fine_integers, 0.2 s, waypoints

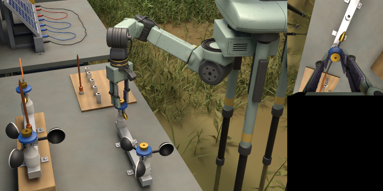R 614 160 152, 0 0 -100, 80 60 0, 34. Base. Camera 587 1330 859, -4 -86 -51, -100 5 -1
61400,16013,15244,14043,28103,-9,3428,0,0,0

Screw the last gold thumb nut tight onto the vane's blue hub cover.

61459,16031,15263,6105,30813,-4,3432,0,15,-1
